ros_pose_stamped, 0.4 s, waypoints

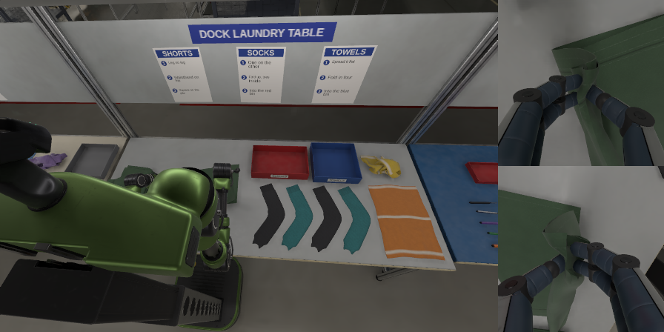R 431 -188 216, -6 -2 -100, -94 -34 6, 0, tips 0 -18 143, 12 -3 144, -12 -3 145. L 418 210 115, -5 2 -100, 94 -34 -5, 1, tips 0 12 146, 12 -7 146, -12 -7 147. Base. Camera -121 -406 1248, 55 9 -83, 8 -100 -5
right_pose: {position: {x: 0.4311, y: -0.1878, z: 0.2160}, orientation: {x: 0.820, y: -0.572, z: -0.017, w: 0.024}}
right_gripper: {position: 0.0000}
right_thumb: {thumb_x: 0.0000, thumb_y: -0.0178, thumb_z: 0.1429}
right_index: {index_x: 0.0115, index_y: -0.0029, index_z: 0.1436}
right_middle: {middle_x: -0.0115, middle_y: -0.0030, middle_z: 0.1445}
left_pose: {position: {x: 0.4179, y: 0.2102, z: 0.1147}, orientation: {x: -0.819, y: -0.573, z: 0.016, w: 0.021}}
left_gripper: {position: 0.0013}
left_thumb: {thumb_x: 0.0000, thumb_y: 0.0117, thumb_z: 0.1457}
left_index: {index_x: 0.0115, index_y: -0.0067, index_z: 0.1463}
left_middle: {middle_x: -0.0115, middle_y: -0.0067, middle_z: 0.1466}
base: {forward: 0.0000, left: 0.0000, turn_left: 0.000}

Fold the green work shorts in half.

right_pose: {position: {x: 0.4957, y: -0.1855, z: 0.1831}, orientation: {x: 0.819, y: -0.572, z: -0.025, w: 0.037}}
right_thumb: {thumb_x: 0.0000, thumb_y: 0.0015, thumb_z: 0.1343}
right_index: {index_x: 0.0115, index_y: -0.0157, index_z: 0.1361}
right_middle: {middle_x: -0.0115, middle_y: -0.0183, middle_z: 0.1355}
left_pose: {position: {x: 0.4401, y: 0.2101, z: 0.1006}, orientation: {x: -0.819, y: -0.573, z: 0.018, w: 0.025}}
left_gripper: {position: 0.0000}
left_thumb: {thumb_x: 0.0000, thumb_y: -0.0149, thumb_z: 0.1306}
left_index: {index_x: 0.0115, index_y: 0.0129, index_z: 0.1363}
left_middle: {middle_x: -0.0115, middle_y: 0.0143, middle_z: 0.1361}
base: {forward: 0.0003, left: 0.0000, turn_left: 0.000}
